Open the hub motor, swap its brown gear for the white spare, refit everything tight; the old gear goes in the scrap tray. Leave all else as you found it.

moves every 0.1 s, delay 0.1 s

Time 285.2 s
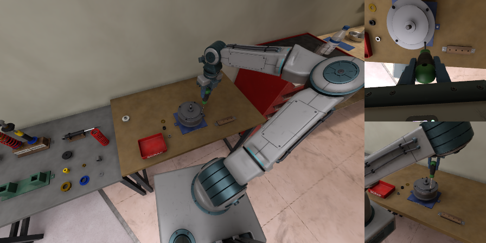C556 R530632380498600504581500558031e593558317 E488555

hold
hold
R501496500500524500500e495490496
R501492500499548500500e486476491
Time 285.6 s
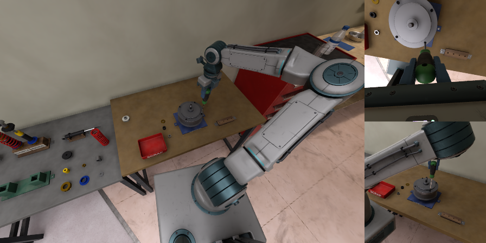C556 R530632380498600503579500561031e594559318 E488555

R500492499499560500500e479469489
R499497499499561500500e476469491
R500500500499561500500
R500500500499560500500
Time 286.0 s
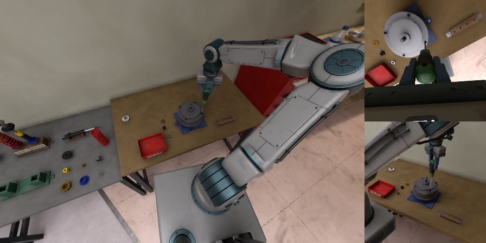C556 R530630379500600504598500481031e587549314 E488555

R499500499500560499500
R499499499500560499500e471478495
R499499499499560500500
R500500500499560500500
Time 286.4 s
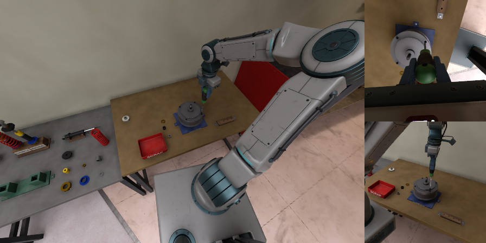C556 R529630379504600502550500413031e575538311 E488555

R500500500499561500500
R499500499499561500500e475487498
R499499499499560500500
R500499500499560500500
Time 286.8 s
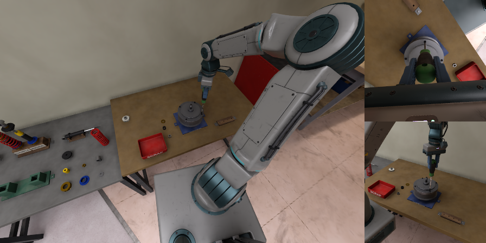C556 R529630379503600498465500406031e563531310 E488555

R499500500500560500500e482493499
R499500500500560500500
R500500500499560500500
R499499501499560500500
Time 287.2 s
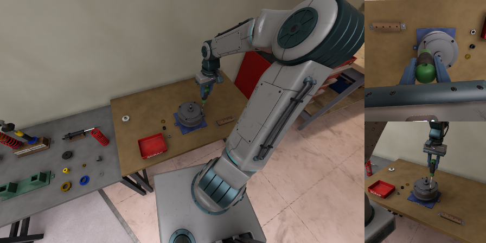C556 R529630379501600497406500465031e555528310 E488555

R499500500499560500500e486496498
R500500500499561500500
R501500500500561500500
R500500501500560500500
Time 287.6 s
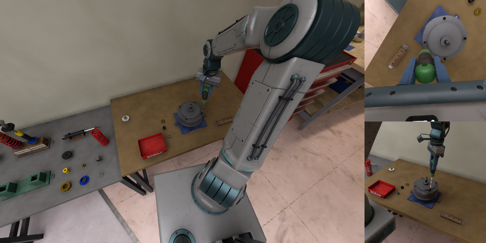C556 R529630379498600497413500549031e548526309 E488555

R499500500499560500500e489496497
R500499500499560500500
R501500500499560500500
R500499500500560500500
